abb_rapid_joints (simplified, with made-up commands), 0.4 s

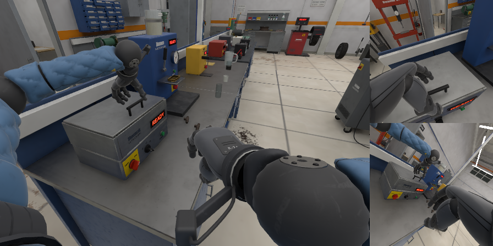R joints 107 4 -88 125 41 -71 86, 333 172 309, 27 32 -91, 59 69 42, 31, tips 15 27 125, 26 74 125, 6 75 125, -15 75 121. L joints 117 75 -103 96 -121 98 -52, 508 578 293, 43 -1 -90, 22 -97 12, 67, tips 16 -5 123, 27 -88 125, 6 -89 125, -16 -89 121. Torso joints 419. Head 36 32. Camera 114 55 565, 69 49 -53, 58 -81 0
T_ROB_R: MoveAbsJ [107.3,4.3,-87.7,125.4,41.1,-70.9,86.1], v10, fine, tool0;
T_ROB_R: g_MoveTo 31.2;
T_ROB_R: Set_thumb [15.5,26.7,124.6];
T_ROB_R: Set_index [26.0,74.3,124.6];
T_ROB_R: Set_middle [5.6,74.7,124.8];
T_ROB_R: Set_ring [-15.1,74.6,120.9];
T_ROB_L: MoveAbsJ [117.0,74.6,-102.7,96.3,-120.7,98.5,-52.2], v10, fine, tool0;
T_ROB_L: g_MoveTo 67.1;
T_ROB_L: Set_thumb [16.4,-4.8,123.4];
T_ROB_L: Set_index [27.3,-88.1,124.9];
T_ROB_L: Set_middle [5.6,-88.7,124.6];
T_ROB_L: Set_ring [-16.4,-89.2,121.3];
Set_torso [419.1];
Set_head [35.6,32.0];

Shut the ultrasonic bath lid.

T_ROB_R: MoveAbsJ [107.1,4.4,-87.9,125.4,40.9,-70.8,86.1], v10, fine, tool0;
T_ROB_R: Set_thumb [15.3,25.9,124.7];
T_ROB_R: Set_index [26.1,74.5,124.5];
T_ROB_R: Set_middle [5.6,74.7,124.7];
T_ROB_R: Set_ring [-15.0,74.6,120.9];
T_ROB_L: MoveAbsJ [125.8,78.3,-100.9,108.0,-117.4,112.2,-43.2], v300, fine, tool0;
T_ROB_L: Set_thumb [16.9,-5.3,123.8];
T_ROB_L: Set_index [27.4,-88.3,124.9];
T_ROB_L: Set_middle [5.6,-88.9,124.6];
T_ROB_L: Set_ring [-16.4,-89.4,121.3];
Set_torso [420.4];
Set_head [35.6,32.1];
